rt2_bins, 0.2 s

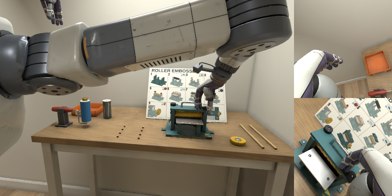R 322 -681 129, 0 0 -100, 100 5 0, 56, tips 15 11 124, 24 82 125, 7 83 125, -10 40 66, -22 39 59. L 512 -97 476, 0 0 -100, -100 0 0, 96, tips 15 12 123, 21 -106 124, 4 -106 125, -13 -107 122, -28 -104 102. Base. Camera -299 -344 335, 96 -16 -24, -16 -99 1

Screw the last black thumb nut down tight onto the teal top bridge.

0 135 123 128 128 128 128 101 128 128 128 128 128 128 128 128 128 128 128 128 128 128 128 128 128 128 128 128 128 0 128 128 128 128 128 128 128 128 128 128 128 128 128 128 128 128 128 128
